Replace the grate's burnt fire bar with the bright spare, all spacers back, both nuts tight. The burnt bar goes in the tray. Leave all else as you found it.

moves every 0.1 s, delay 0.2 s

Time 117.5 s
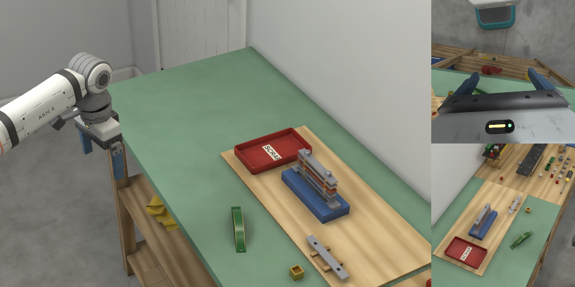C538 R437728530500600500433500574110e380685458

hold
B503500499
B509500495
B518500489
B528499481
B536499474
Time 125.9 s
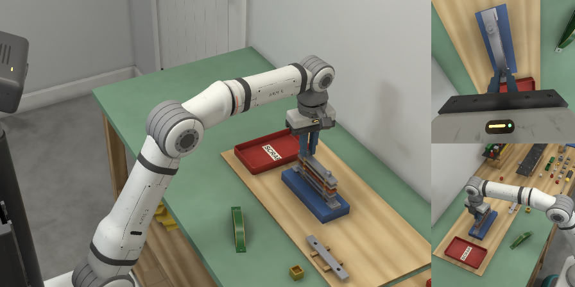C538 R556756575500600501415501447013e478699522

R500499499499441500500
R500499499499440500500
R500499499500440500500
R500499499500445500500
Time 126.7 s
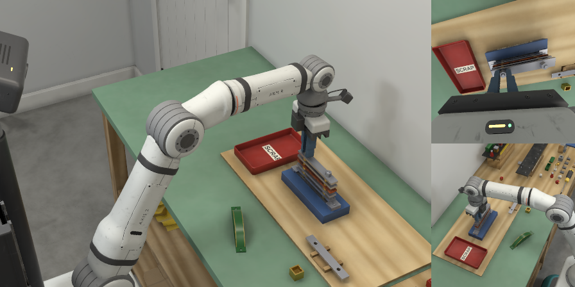C538 R556756574500600500536500407013e479699522

R500500499500500500510
R500500499500500500508
hold
hold
R500499500500505500500
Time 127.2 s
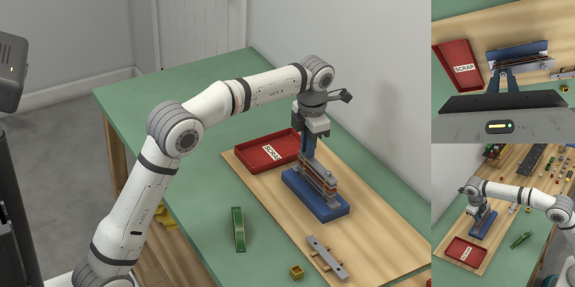C538 R556756574500600500538500407020e479699522

R500499500500525500500
R500499500500546500500
R500499501500558500500
R500499501500560500500
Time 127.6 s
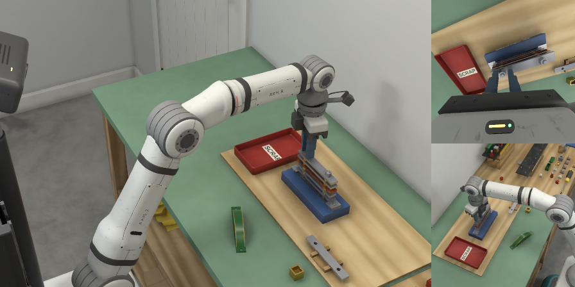C538 R556756574500600500515500401021e479699522

R499500500500561500500
R499500500500561500500
R500500500500560500500
R500500500500560500500
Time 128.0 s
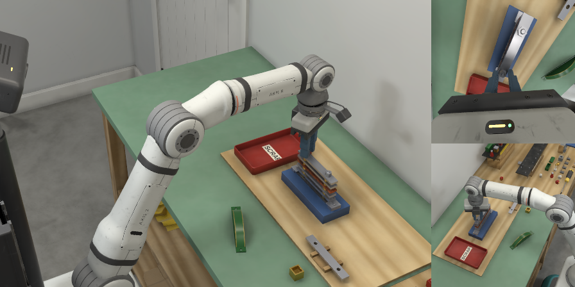C538 R556756574500600500434500425021e479699522

R500500500500561500500
R500499500500561500500
R500499500500560500500
R500500499500560500500
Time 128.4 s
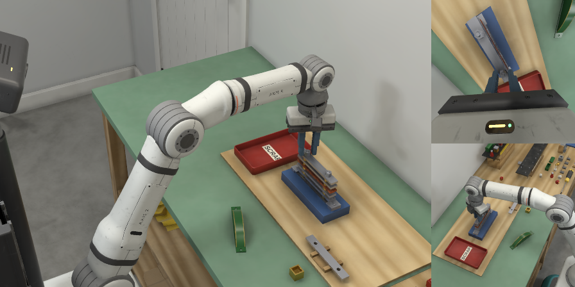C538 R556756574500600500401500513021e479699522

R500500499500561500500
R500500500500561500500
R500500500500560500500
R500500500500560500500
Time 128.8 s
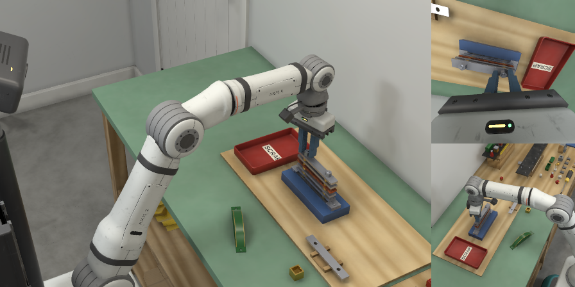C538 R556756574500600500437500578021e479699522

R500499500500561500500
R500499500500561500500
R499500500500560500500
R500500500500560500500
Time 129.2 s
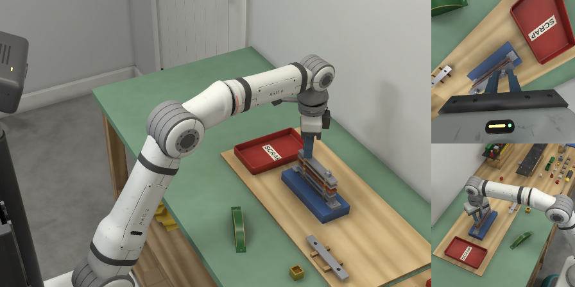C538 R556756574500600500519500598021e479699522

R500500500500561500500
R500500500500561500500
R500500500500561499500
R500500500500556499479
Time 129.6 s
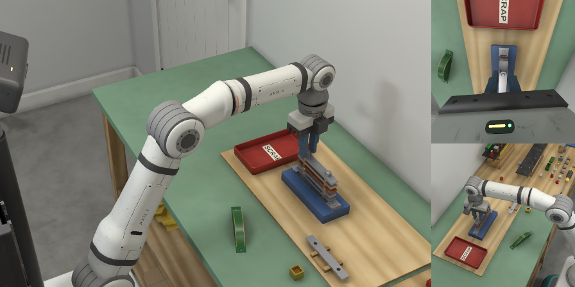C538 R556756574500600500587500549021e479699522

R500500500500536500500
R500500500500514500500
hold
R500500500500496500500
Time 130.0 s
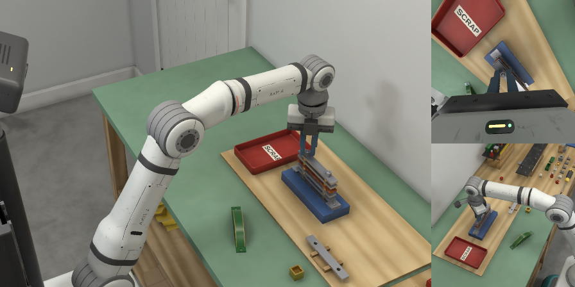C538 R556756574500600500599500486014e479699522

R500500500500476500500
R500500500500454500500
R500500500500442500500
R499500500500439500500
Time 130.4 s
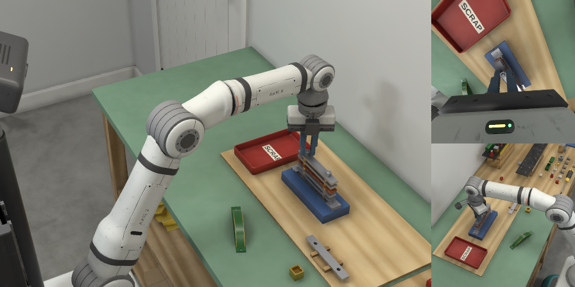C538 R556756574500600500600500508013e479699522

R499500500500439501500
R499500500500440501500
R499500500500440500500
R499500500500439500500
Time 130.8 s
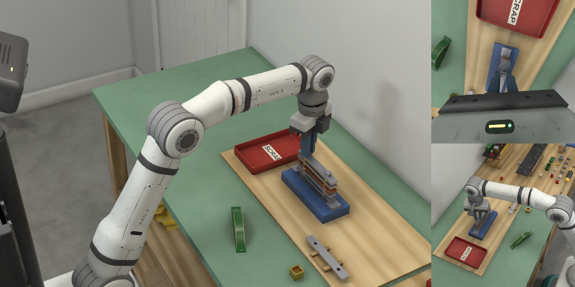C538 R556756574500600500558500581013e479699522

R499500499500439501500
R499500499499440501500
R499500499499440500500
R499500499500439500500
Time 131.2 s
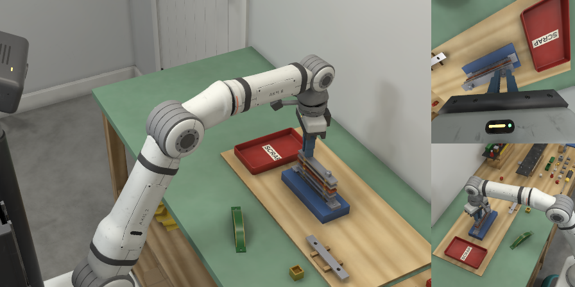C538 R556756575500600501475500597013e479699522

R499500499500439500500
R499500499499439500500
R499500499499440500500
R499500499499440500500
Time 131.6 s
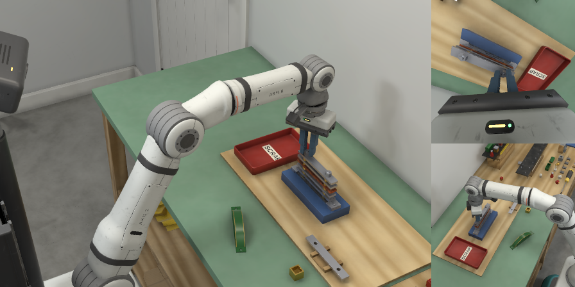C538 R556756575500600501410500543013e479699522

R500500499500439500500
R500500499500439500500
R500500499499440500500
R500500499499440500500
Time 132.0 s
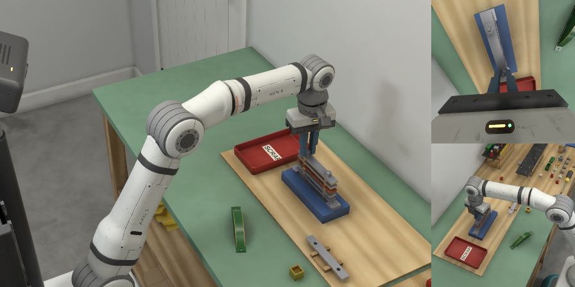C538 R556756575500600501409500458013e479699522

R500500499500439500500
R500500499500439500500
R500500499500439500500
R500500499500444500500
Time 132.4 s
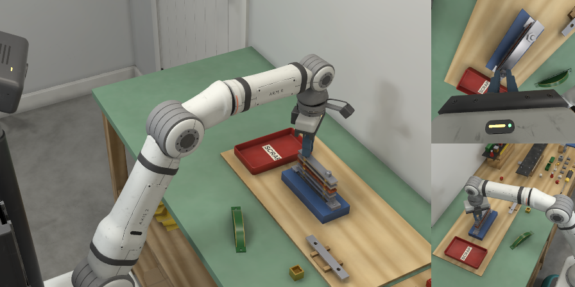C538 R556756574500600500473500404013e479699522

R500500499500464500500
R500500499500486500500
hold
hold
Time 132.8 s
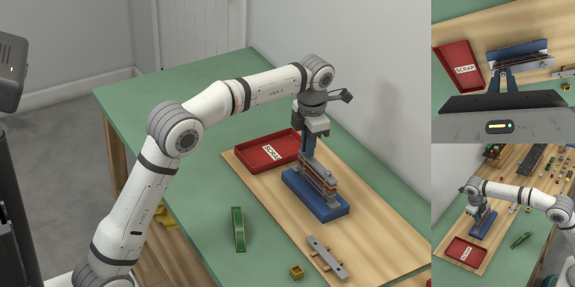C538 R556756574500600500537500407013e479699522

R500500499500500500510
R500500499500500500508
hold
hold
R500500501500505500500
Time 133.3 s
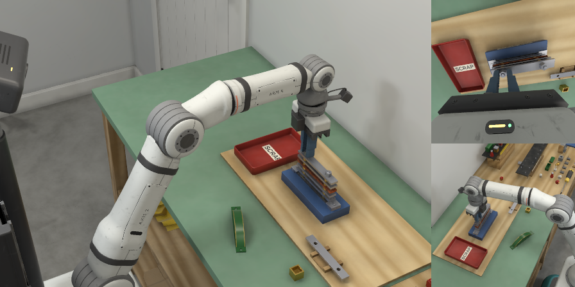C538 R556756574500600500538500407021e479699522

R500500501500525500500
R500500500500546500500
R500499500500558500500
R500499500500560500500
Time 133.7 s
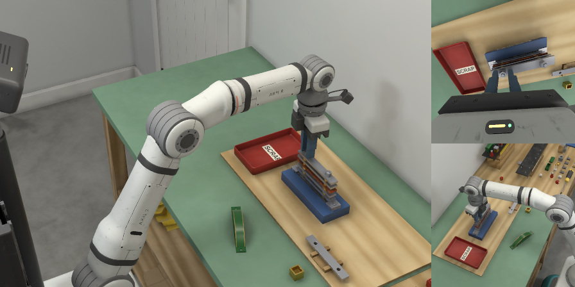C538 R556756574500600500515500401021e479699522

R500500500500560500500
R499500500500561500500
R499500500500561500500
R500499500500560500500
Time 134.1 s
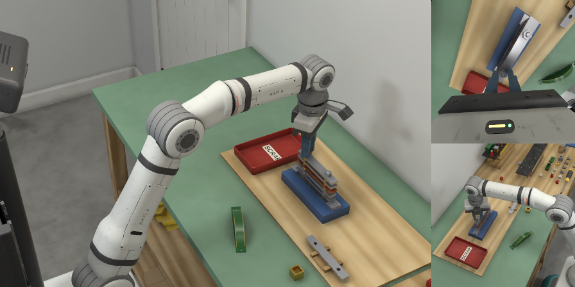C538 R556756574500600500443500418021e479699522

R500500500500560500500
R500500499500561500500
R500500500500561500500
R500499500500561500500
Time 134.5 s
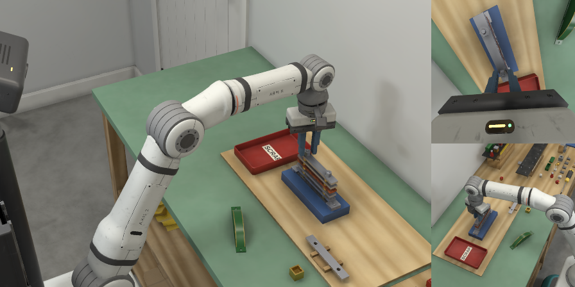C538 R556756574500600500400500490021e479699522

R500500500500560500500
R500500500500560500500
R500500500500561500500
R500500500500561500500
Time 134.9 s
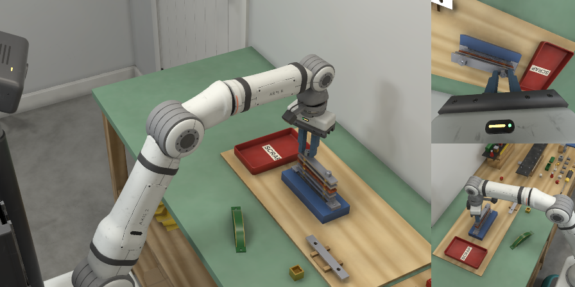C538 R556756574500600500429500570021e479699522

R500499500500560500500
R500499500500560500500
R500500500500561500500
R499500500500561500500
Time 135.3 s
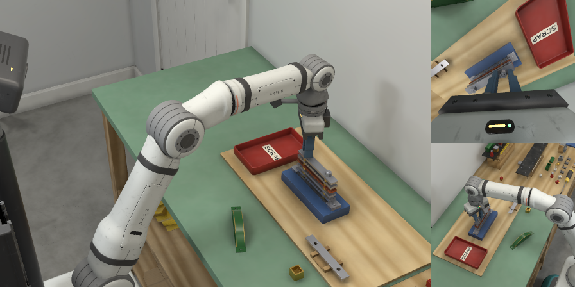C538 R556756574500600500508500600021e479699522

R500500500500560500500
R500500500500560500500
R500500499500561500500
R500500499500557499479
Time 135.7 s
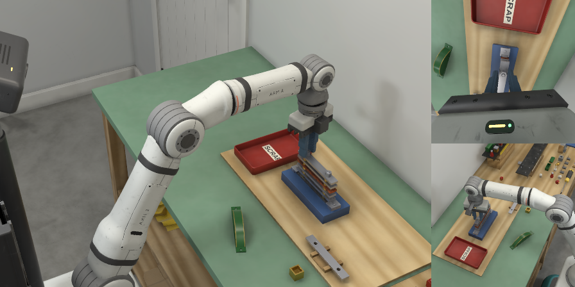C538 R556756574500600500581500558021e479699522

R500499500500536499500
R500499501500514500500
R500500500
R500500500500496500500
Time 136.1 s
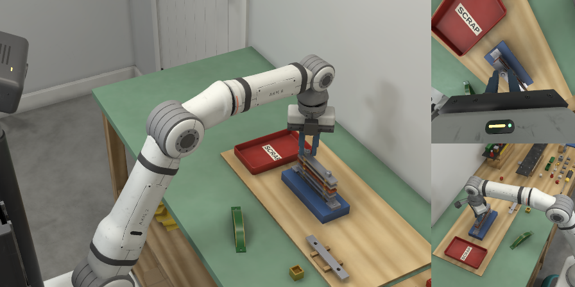C538 R556756574500600500599500488015e479699522

R500500500500475500500
R500500500500453500500
R500500500500442500500
R499500500500440500500
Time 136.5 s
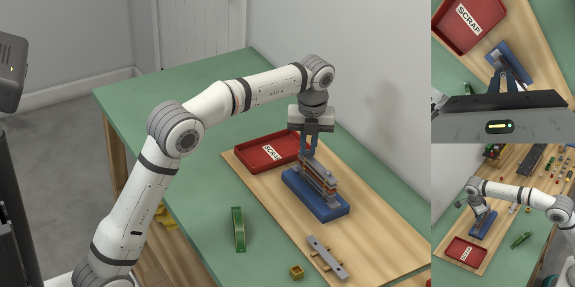C538 R556756574500600500600500499013e479699522

R499500500500440500500
R499500500500440501500
R499500500500439501500
R499500500500439501500
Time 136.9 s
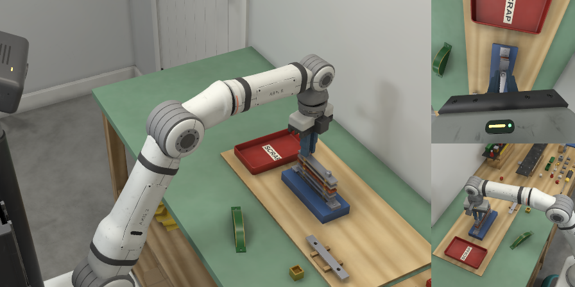C538 R556756574500600500567500574013e479699522

R499500500500439500500
R499500499500440500500
R499500499500440501500
R499500499499439501500
